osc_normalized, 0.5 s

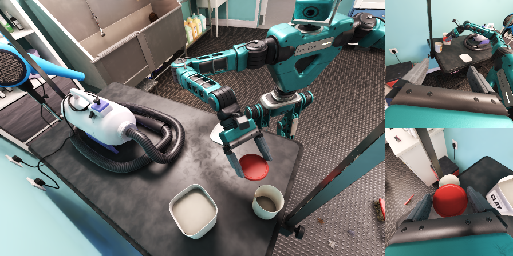R 474 -415 167, 73 20 -65, 26 -97 0, 86. L 317 97 345, 24 -91 -33, -97 -24 -4, 94. Camera 688 -570 637, -65 3 -76, 21 97 -15

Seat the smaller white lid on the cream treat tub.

[0.323, 0.084, -0.155, -0.027, 0.132, -0.012, -0.61, 0.000, 0.000, 0.000, 0.000, 0.000, 0.000, -1.00]
